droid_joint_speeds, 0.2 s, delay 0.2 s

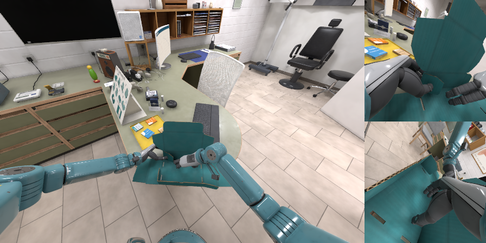R joints 24 12 -36 92 44 -67 -62, 439 -20 768, 25 2 -97, 0 100 2, 71, tips 15 4 125, 21 90 125, 4 89 125. L joints 55 41 -97 77 41 18 91, 490 91 788, -8 -89 -45, -100 8 1, 11, tips 16 -33 122, 21 -60 124, 3 -57 124. Torso joints 317. Base. Camera 145 1 1377, 72 1 -70, 1 -100 0

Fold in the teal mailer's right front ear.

[0.00, 0.00, 0.00, -0.02, 0.00, 0.01, -0.01, 0.42, 0.000, 0.000, 0.000, -0.003, -0.005, -0.005, 0.000, 0.000, 0.000, 0.23, 0.11, -0.41, -0.15, 0.13, 0.35, 0.08, 0.64, 0.001, -0.019, 0.004, 0.000, 0.015, 0.003, 0.000, 0.000, 0.000, 0.004, 0.000, 0.000, 0.00]
